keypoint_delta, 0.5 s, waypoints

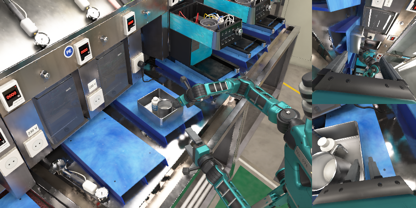R 73 989 1136, -44 75 50, 75 0 66, 28. L 107 937 837, -41 4 91, -2 -100 3, 94. Camera 1893, -2 66 75, 100 4 0

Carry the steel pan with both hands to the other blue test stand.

R533418462 L500500500
